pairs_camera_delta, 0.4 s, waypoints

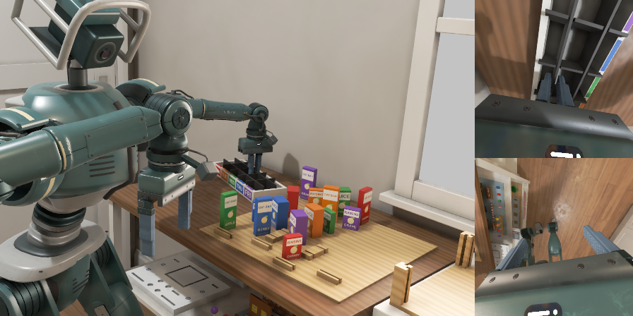R -119 130 945, -4 96 29, -39 25 -88, 110. L 58 48 1918, -4 96 29, -90 9 -42, 12. Base. Camera 647, 4 -96 -29

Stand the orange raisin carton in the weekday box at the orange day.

L: position x=+0 y=+0 z=+0 rotation rx=+0.0 ry=+0.0 rz=+0.0 grip=+3 | base forward=+0 left=+0 turn_left=+0.0
